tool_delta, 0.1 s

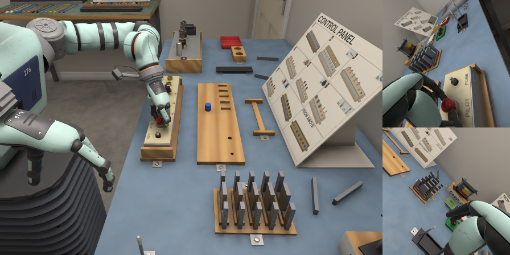R -163 261 245, 0 100 0, 100 0 -1, 81, tips 13 -10 103, 18 89 104, 3 90 105. L -86 410 585, 0 100 0, -58 0 82, 11, tips 16 -22 91, 14 -55 93, 6 -38 53. Base. Camera 457, -1 59 81, 100 1 0

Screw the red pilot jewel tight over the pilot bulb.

R500500500 L486502482500499504505t499505500i499495499m500500500 B500500500
